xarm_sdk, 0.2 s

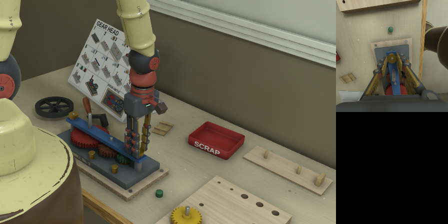R 446 -78 123, 0 0 -100, -98 20 0, 30. Base. Camera -412 -665 823, 76 44 -48, 54 -84 8
arm.set_servo_cartesian([446.3, -78.2, 123.1, 179.9, 0.1, -101.5])
arm.set_gripper_position(190)
base.move(0.0, 0.0, 0.0)

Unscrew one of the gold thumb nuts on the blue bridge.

arm.set_servo_cartesian([445.9, -79.1, 122.7, 179.8, 0.1, -75.0])
arm.set_gripper_position(129)
